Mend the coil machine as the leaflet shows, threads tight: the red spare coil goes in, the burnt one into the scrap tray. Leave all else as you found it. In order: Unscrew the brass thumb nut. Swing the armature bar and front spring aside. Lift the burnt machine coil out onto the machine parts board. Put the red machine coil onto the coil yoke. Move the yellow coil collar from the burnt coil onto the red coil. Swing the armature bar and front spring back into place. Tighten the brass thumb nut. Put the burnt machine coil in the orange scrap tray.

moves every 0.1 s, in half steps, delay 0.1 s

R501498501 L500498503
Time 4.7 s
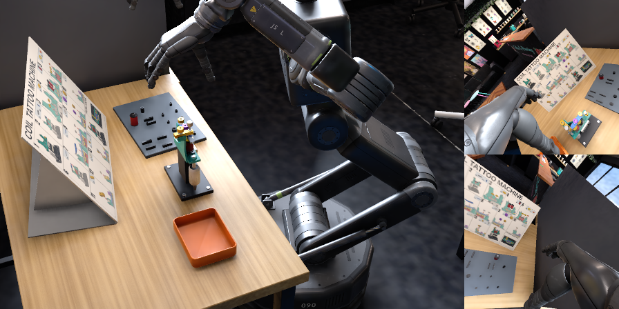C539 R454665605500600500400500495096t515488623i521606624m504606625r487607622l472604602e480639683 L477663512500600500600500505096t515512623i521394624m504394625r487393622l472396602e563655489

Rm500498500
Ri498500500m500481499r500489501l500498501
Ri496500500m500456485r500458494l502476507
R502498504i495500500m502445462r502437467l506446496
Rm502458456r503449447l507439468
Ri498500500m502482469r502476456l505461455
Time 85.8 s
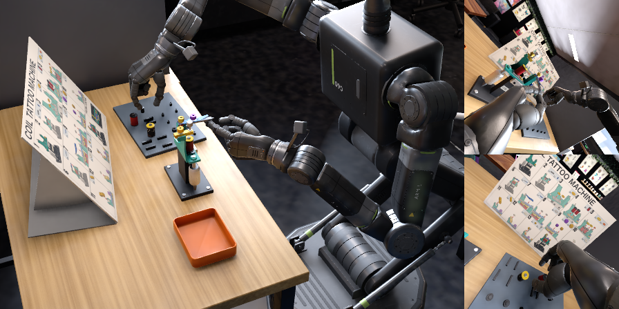C539 R448713567497600499408497461016t515525625i515569625m506543574r490540566l478539559e489664654 L501709543457487589590501543000t533422595i528390621m506460564r490462559l478462554e604766503

R468514574
R477548555
R488554527e505524521
R499536507e500512506
R504518498501500501500e500500500
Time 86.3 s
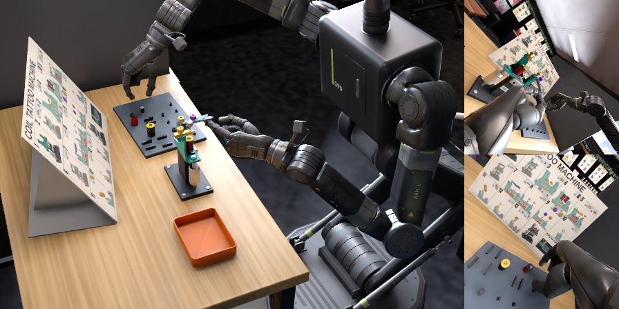C539 R442717580498600498408497461017t514525625i515569625m506543574r490540566l478539559e493669665 L501709543457487590590502543000t533422595i528390621m506460564r490462559l478462554e604766503

hold
hold
hold
hold
hold
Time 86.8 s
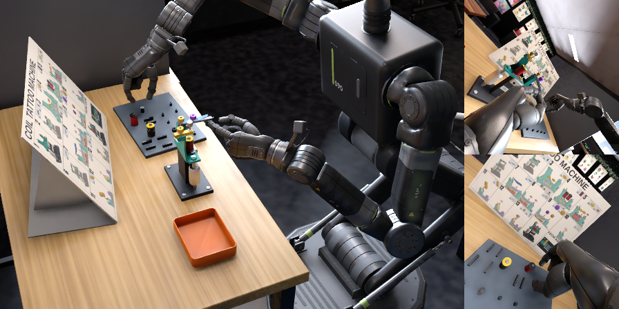C539 R442719580497600499408497461017t514525625i515569625m506543574r490540566l478539559e493669665 L501709543457487590590502543000t533422595i528390621m506460564r490462559l478462554e604766503

hold
R492508490
R481518482
R475528480
R478530483
R488530489
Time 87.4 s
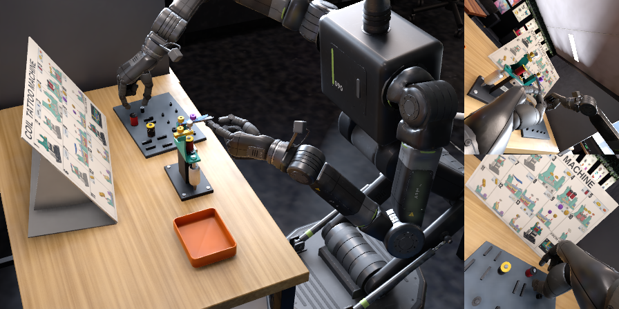C539 R439723577498600499408497461017t514525625i515569625m506543574r490540566l478539559e491670662 L501709543457487589590502543000t533422595i528390621m506460564r490462559l478462554e604766503

R497528494
R503526497
R503524500
hold
hold
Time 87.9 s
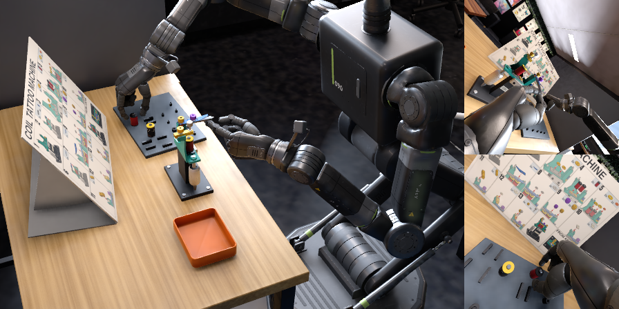C539 R437730576497600499408497461017t514525625i515569625m506543574r490540566l478539559e490673660 L501709543457487590590502543000t533422595i528390621m506460564r490462559l478462554e604766503

hold
Rt501504500i500497500
Rt501506500i500495500
R501498499i500495500
Rt500505500i500495500
Rt500503499i500497499
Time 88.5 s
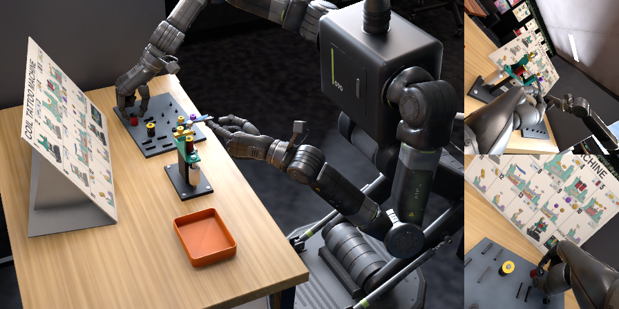C539 R437730576497600499408497461009t515530625i515564626m506543574r490540566l478539559e490673660 L501709543457487590590502543000t533422595i528390621m506460564r490462559l478462554e604766503

Rt500507498i501492498m500500498r500501498l501500498
Rt500508497i501491497m500500497r500500497
Ri501492498m500500497l501500497
Rm500500497r500500497
Rt501507498m500500497r500500497l501500498
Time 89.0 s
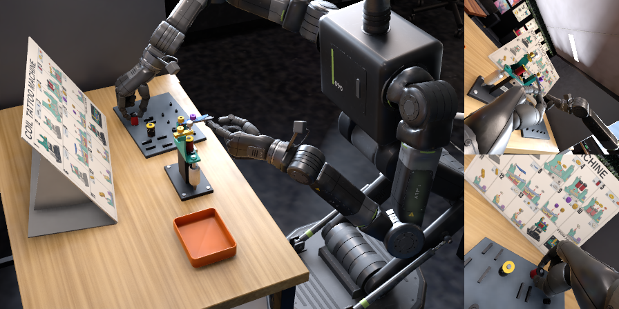C539 R437730576497600499408497461006t515532624i516562625m506544571r490540563l479539556e490673660 L501709543457487590590502543000t533422595i528390621m506460564r490462559l478462554e604766503

Rm500500497l500500498
Rm500500497r500500497l500500498
R503484500
R503460500m500500497r500501497l500501498
R504428496e503470500
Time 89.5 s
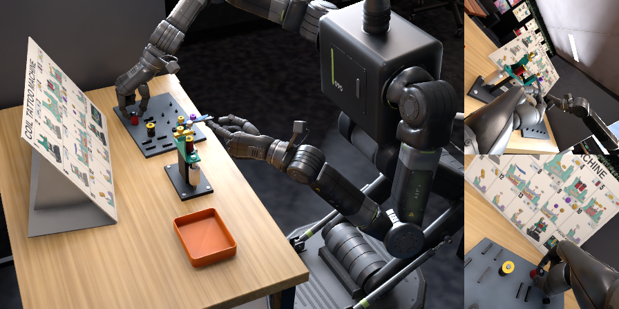C539 R437729576497600499408497461006t515532624i516562625m506544567r490540559l479540554e490673660 L501709543457487590590502543000t533422595i528390621m506460564r490462559l478462554e604766503

R508400491m500500497r500501498l500501498e508456494
R516386479
R527384465
R541396446m500501499r500501499l500501499
R553412427e496448445
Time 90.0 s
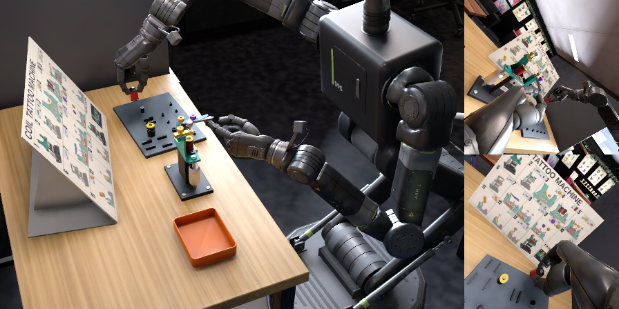C539 R442704570497600499408497461006t515532624i516562625m507544564r490541557l478541552e491662655 L501709543457487589590502543000t533422595i528390621m506460564r490462559l478462554e604766503

R561426415e495446431
R567432409r499502499e498446425
R568438408e501450422
R568446408e505452418
R569454403
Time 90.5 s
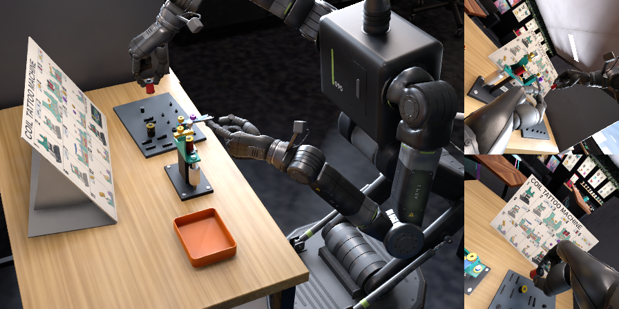C539 R455690552497600499408497461007t515532624i516562625m507545563r490543556l478542551e490652642 L501709543457487589590502543000t533422595i528390621m506460564r490462559l478462554e604766503

R572464400
R575476398
R575488398e517474402
R564512412e515486416
R547542437e506502440
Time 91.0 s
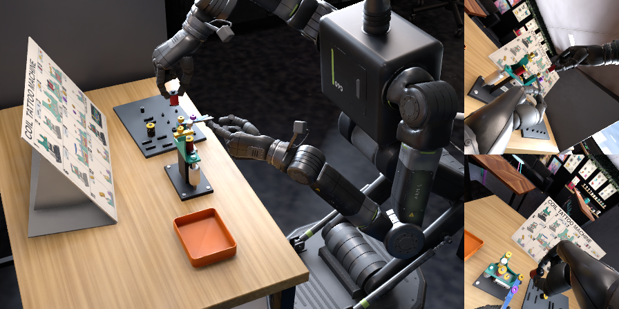C539 R473684526497600499408497461007t515532624i516562625m507545563r490543556l478542551e494643616 L501709543457486589590502543000t533422595i528390621m506460564r490462559l478462554e604766503

R525562466e496516466
R511560488
R503538500
R503516503
hold
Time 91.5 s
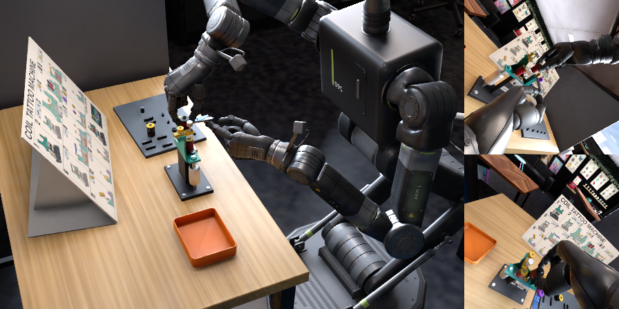C539 R476695521497600499408497461007t515532624i516562625m507545563r490543556l478542551e493646611 L501709543457486589590502543000t533422595i528390621m506460564r490462559l478462554e604766503

hold
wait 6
R500498503
hold
hold
hold
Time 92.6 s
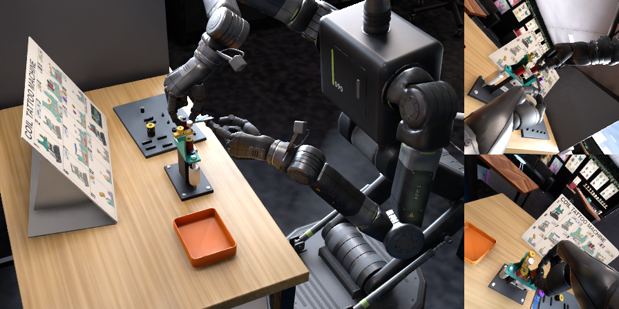C539 R476696521497600499408497461007t515532624i516562625m507545563r490543556l478542551e493646611 L501709543457486589590502543000t533422595i528390621m506460564r490462559l478462554e604766503

hold
R503502503
R503506503
R501510501
R501512501
R503512500
R503512500
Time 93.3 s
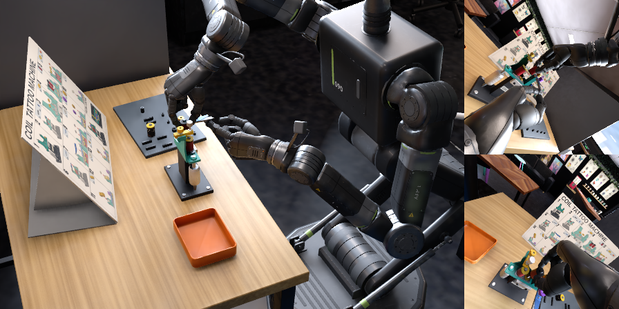C539 R476698522497600499408497461007t515532624i516562625m507545563r490543556l478542551e492647611 L501709543457486589590502543000t533422595i528390621m506460564r490462559l478462554e604766503

R501510501
R501510501
R501510501
R501510501
R501510501
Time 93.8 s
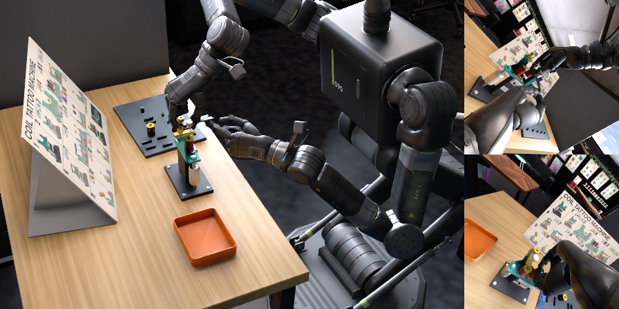C539 R476701522497600499408497461007t515532624i516562625m507545563r490543556l478542551e491648611 L501709543457486589590502543000t533422595i528390621m506460564r490462559l478462554e604766503

R501510501
R501496501
hold
R501494501
hold
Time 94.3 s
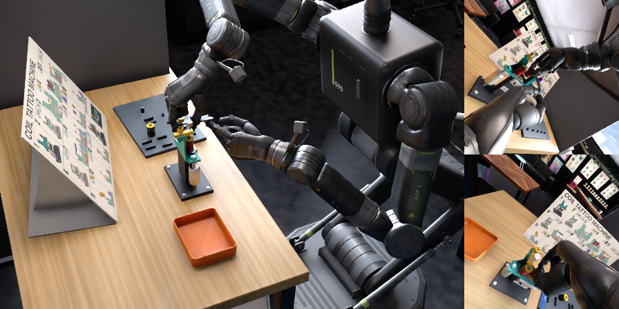C539 R476702521497600499408497461006t515532624i516562625m507545563r490543556l478542551e491649611 L501709543457486589590502543000t533422595i528390621m506460564r490462559l478462554e604766503

hold
hold
R501492501
R501490501
R501490501
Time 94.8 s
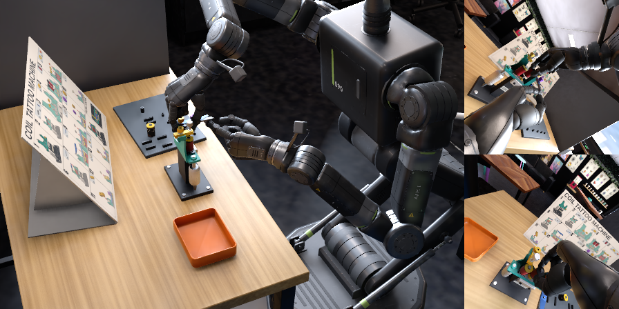C539 R476701521497600499408497461006t515532624i516562625m507545563r490543556l478542551e491649611 L501709543457486589590502543000t533422595i528390621m506460564r490462559l478462554e604766503

hold
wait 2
R501500501
R503504503
R502508504
R502510504
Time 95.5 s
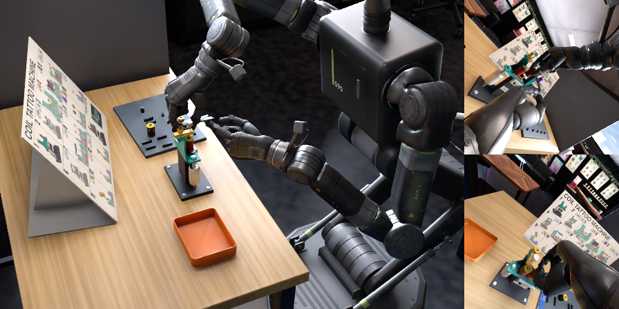C539 R476701522497600499408497461006t515532624i516562625m507545563r490543556l478542551e491649611 L501709543457486589590502543000t533422595i528390621m506460564r490462559l478462554e604766503

R500512503
R501512501
R501512501
R501510501
R501508501
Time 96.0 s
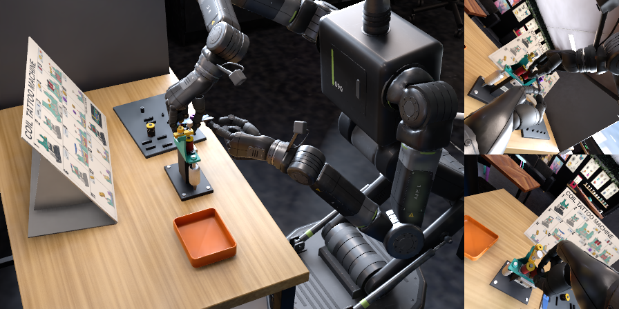C539 R476704522497600499408497461006t515532624i516562625m507545563r490543556l478542551e490650611 L501709543457486589590502543000t533422595i528390621m506460564r490462559l478462554e604766503

hold
hold
hold
hold
R501500501
R501502501
